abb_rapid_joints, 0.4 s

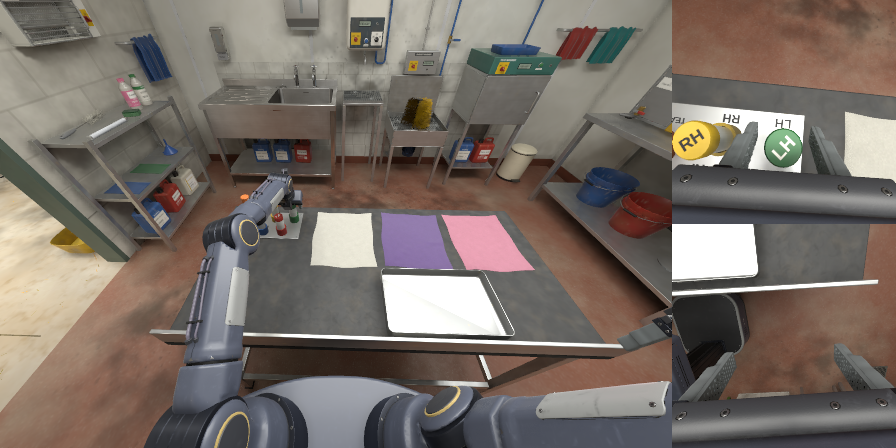R joints 55 -5 -8 87 -10 80 -63, 184 -566 292, 0 0 -100, 0 -100 0, 110. L joints -1 73 3 31 -27 48 8, 799 188 79, 50 -1 -87, -1 -100 0, 57. Torso joints 512. Base. Head 0 45. Camera 55 -1 709, 71 0 -70, 0 -100 0
T_ROB_R: MoveAbsJ [55.2,-5.4,-7.7,87.1,-9.8,80.5,-63.0], vmax, fine, tool0;
T_ROB_R: g_MoveTo 110.0;
T_ROB_L: MoveAbsJ [-1.2,73.0,2.6,30.8,-27.1,48.0,8.3], vmax, fine, tool0;
T_ROB_L: g_MoveTo 56.8;
Set_torso [512.1];
Set_base [0.0,0.0,0.0];
Set_head [0.0,44.7];

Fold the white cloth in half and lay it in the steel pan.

T_ROB_R: MoveAbsJ [50.1,-6.3,-2.2,93.6,-12.0,77.1,-59.5], vmax, fine, tool0;
T_ROB_R: g_MoveTo 61.9;
T_ROB_L: MoveAbsJ [-2.8,65.5,2.2,37.6,-27.1,49.2,9.5], vmax, fine, tool0;
T_ROB_L: g_MoveTo 47.8;
Set_head [-0.1,44.7];
